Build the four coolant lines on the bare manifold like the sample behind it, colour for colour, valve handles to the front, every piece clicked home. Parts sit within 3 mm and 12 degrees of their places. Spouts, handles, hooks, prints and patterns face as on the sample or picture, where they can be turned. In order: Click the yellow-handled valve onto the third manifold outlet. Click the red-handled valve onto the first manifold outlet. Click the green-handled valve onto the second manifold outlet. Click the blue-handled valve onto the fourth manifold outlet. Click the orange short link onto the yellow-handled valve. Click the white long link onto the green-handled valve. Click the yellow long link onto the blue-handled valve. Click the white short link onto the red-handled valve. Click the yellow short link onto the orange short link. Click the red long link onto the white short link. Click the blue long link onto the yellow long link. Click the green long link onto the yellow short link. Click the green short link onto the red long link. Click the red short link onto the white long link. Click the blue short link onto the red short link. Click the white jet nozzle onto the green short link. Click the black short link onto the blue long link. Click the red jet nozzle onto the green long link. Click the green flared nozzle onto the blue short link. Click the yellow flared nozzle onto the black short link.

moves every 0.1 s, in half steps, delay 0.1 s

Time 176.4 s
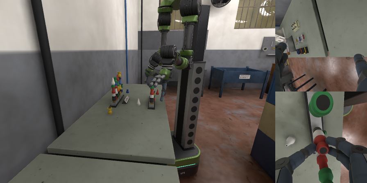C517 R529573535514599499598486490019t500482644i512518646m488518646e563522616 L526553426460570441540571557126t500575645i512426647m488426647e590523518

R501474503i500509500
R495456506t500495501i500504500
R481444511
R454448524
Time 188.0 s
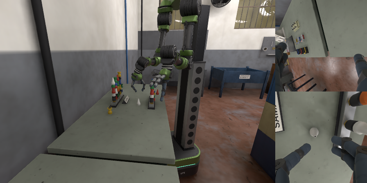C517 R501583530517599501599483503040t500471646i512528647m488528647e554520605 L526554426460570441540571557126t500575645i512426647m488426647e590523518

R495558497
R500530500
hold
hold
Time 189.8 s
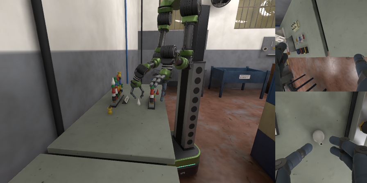C517 R500597530516599500599484503031t500475646i512523647m488524647e552519602 L526554426460570441540571557126t500575645i512426647m488426647e590523518

R501552503t500505500i500494500m500495500
R502540501t500505500i500494500m500495500
R503524504t500505500i500494500m500495500
Rt500505500i500494500m500495500
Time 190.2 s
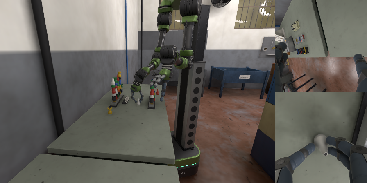C517 R500605530516599501599484503020t500481645i512517647m488518647e550518600 L526554426460570441540571557126t500575645i512426647m488426647e590523518

Rt500505500i500494500m500495500
R501500503t500501500i500498499m500499500
Rt500510496i500492496m500493497
Rt500519491i500485493m500486494
Rt500524487i500480491m500481491
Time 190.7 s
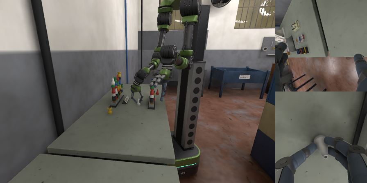C517 R500606530516599500599484503014t500484646i512514647m488516647e550518599 L526554426460570441540571557126t500575645i512426647m488426647e590523518

hold
Ri500479491m500481492
Rt500522489
hold
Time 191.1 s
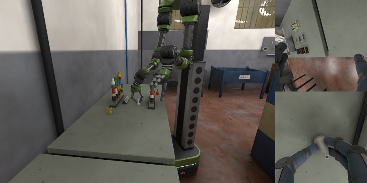C517 R500606530516599500599484503011t500486644i512514647m488515646e550518599 L526554426460570441540571557126t500575645i512426647m488426647e590523518

hold
R502484501
R502466501
R504434500
R510406498
R521380495
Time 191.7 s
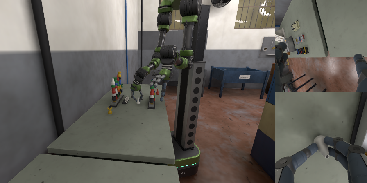C517 R500602530516599500599484503011t500486644i512513647m488515646e551518601 L526554426460570441540571557126t500575645i512426647m488426647e590523518

R531366491503500499500
R542360488
R548356484502500496500
R558360478
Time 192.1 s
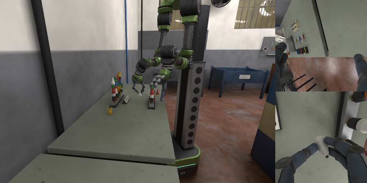C517 R504581528515599501599485503011t500486644i512513647m488515646e554519604 L526554426460570441540572557126t500575645i512426647m488426647e590523518

R567368474502500496500
R577384468502500496500
R586404463
R582434463502500496500
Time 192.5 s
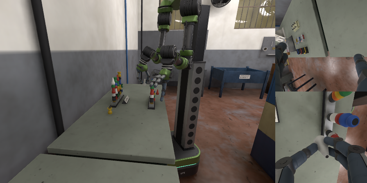C517 R514559524517599501599483503011t500486644i512513647m488515646e555519601 L526554426460570441540571557126t500575645i512426647m488426647e590523518

R569466470
R547496479
R528516490
R513520497
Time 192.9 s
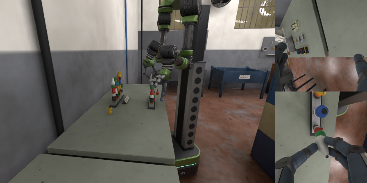C517 R525552518518598502598482503011t500486644i512513647m488515646e557518597 L526554426460570441540571557126t500575645i512426647m488426647e590523518

hold
hold
hold
hold
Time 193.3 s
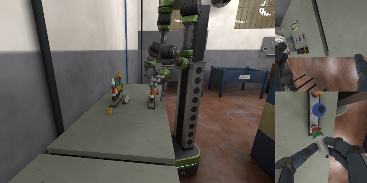C517 R527554518518598502598482503011t500486644i512513647m488515646e557518597 L526554426460570441540571557126t500575645i512426647m488426647e590523518

R501506503501500498500t500521490i500478490
R501514503
R501524503
R501530503
R501534503
